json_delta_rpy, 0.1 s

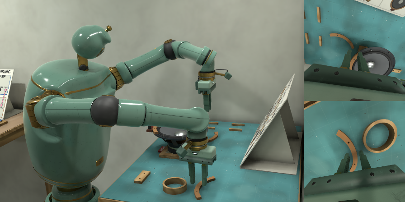R 624 -143 26, 0 0 -100, -100 9 0, 30. L 566 225 163, 0 0 -100, 0 -100 0, 20. Base. Camera 939 -1210 616, -38 88 -27, 92 38 -7

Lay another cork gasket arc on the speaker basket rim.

{"right": {"position": {"x": 0.4, "y": 0.3, "z": -1.9}}}
